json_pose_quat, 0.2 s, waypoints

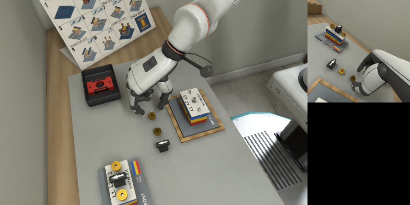R 623 -105 869, -1 0 -100, 100 -1 -1, 25, tips 21 33 176, 22 97 178, 9 61 105, -14 57 94, -31 55 85. Camera 712 295 1426, -15 -59 -79, -95 30 -5
{"arm": {"position": [0.623, -0.105, 0.869], "rotation": [0.002, -0.711, -0.704, 0.003], "gripper": 0.025, "thumb": [0.021, 0.033, 0.176], "index": [0.022, 0.097, 0.178], "middle": [0.009, 0.061, 0.105], "ring": [-0.014, 0.057, 0.094], "little": [-0.031, 0.055, 0.085]}}

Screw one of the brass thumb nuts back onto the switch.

{"arm": {"position": [0.624, -0.105, 0.867], "rotation": [0.000, -0.707, -0.707, 0.002], "gripper": 0.023, "thumb": [0.022, 0.036, 0.176], "index": [0.022, 0.095, 0.177], "middle": [0.009, 0.062, 0.105], "ring": [-0.014, 0.057, 0.092], "little": [-0.030, 0.055, 0.085]}}
